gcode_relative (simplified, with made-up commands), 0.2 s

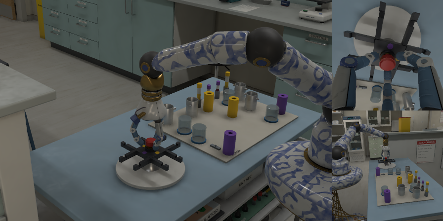R 494 323 104, 0 0 -100, 96 -27 0, 41, tips 0 -29 147, 24 14 146, -25 14 146. Base. Camera -310 1124 764, 61 -66 -44, -72 -69 3

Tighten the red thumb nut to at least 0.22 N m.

G91 G1 X-0.2 Y-0.8 Z-0.1 A-0.4 B0.2 C23.8 S41.3
